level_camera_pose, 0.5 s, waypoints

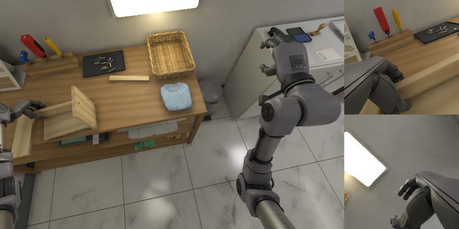R 294 358 362, 4 67 74, -9 -73 67, 45, tips 15 17 124, 23 77 126, 5 77 125, -14 78 122, -34 78 110. L -651 691 320, 27 96 9, 32 0 -95, 36, tips 15 -21 124, 23 -72 125, 5 -73 125, -13 -73 122, -33 -72 109. Base. Head 0 66. Camera 1528, 0 91 41, 100 0 0
R573590340504567574491427567045t500500500i500500500m500500500r500500500l500500500 L337673330527596509532500405036t500500500i500500500m500500500r500500500l500500500 B500500500 E500500

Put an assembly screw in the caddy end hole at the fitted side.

R573590340504567574491427567046i500499500 L335666329527596509531500405036t500500501m500501500l500499500
